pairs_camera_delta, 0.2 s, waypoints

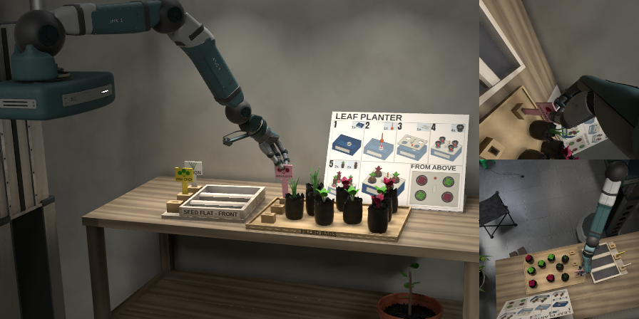R 129 17 2126, 50 87 5, 37 -26 89, 1, tips 16 36 124, 21 52 125, 4 51 125. Base. Camera 634, -4 -97 -22

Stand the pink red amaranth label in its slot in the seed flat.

position x=-116 y=-7 z=-53 rotation rx=-0.4 ry=+0.2 rz=+0.0 grip=-1 thumb thumb_x=+1 thumb_y=+14 thumb_z=-5 index index_x=-1 index_y=-7 index_z=-4 middle middle_x=+1 middle_y=-6 middle_z=-3 | base forward=+0 left=+0 turn_left=+0.0
